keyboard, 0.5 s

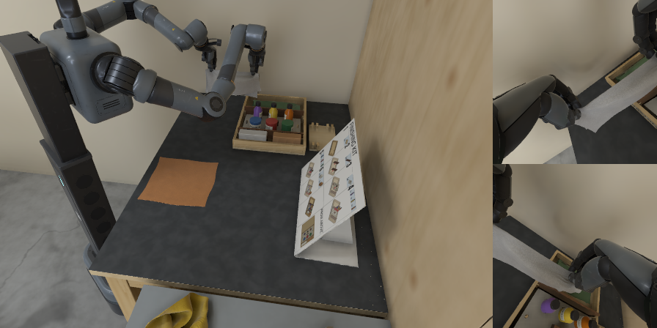R 37 605 1363, -4 100 -1, 16 2 99, 0, tips 18 44 121, 24 57 124, 6 54 123, -14 43 56. L -151 602 1391, 2 100 -1, -17 -1 -98, 0, tips 17 -43 121, 24 -57 124, 6 -55 123, -14 -43 57. Base. Camera 1679, 1 64 77, 100 -1 0

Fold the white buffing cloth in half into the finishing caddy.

R> d43 r2 s46 L> d42 r2 s48 q1
